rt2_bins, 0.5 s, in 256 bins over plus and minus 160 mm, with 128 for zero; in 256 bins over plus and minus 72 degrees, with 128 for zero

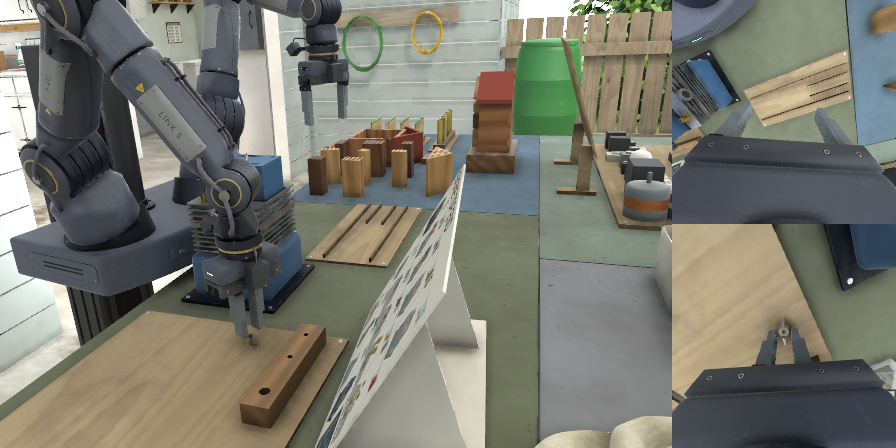R 438 -219 33, 0 -1 -100, 27 96 -1, 20. L 326 263 275, 0 0 -100, 30 96 0, 92. Base. Camera 926 -806 462, -45 82 -34, 88 47 -5

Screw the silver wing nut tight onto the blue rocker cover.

0 128 128 123 128 128 128 208 128 128 128 128 128 128 41 128 128 128
